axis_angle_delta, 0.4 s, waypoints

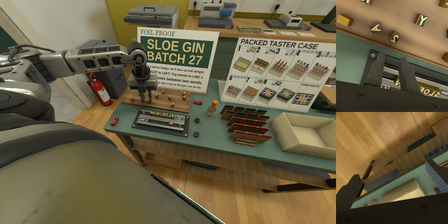R 286 -339 256, 0 0 -100, 0 100 0, 110. L 379 326 67, 1 -1 -100, 47 -88 1, 25. Base. Head 31 52. Camera 104 39 454, 53 32 -79, 52 -85 0

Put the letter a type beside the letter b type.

right position: 0.0 0.0 0.0
left position: 1.4 4.8 -1.4; rotation: 0.00 0.01 1.00 30.1
base: 0.0 0.0 0.0
head: -0.1 0.0
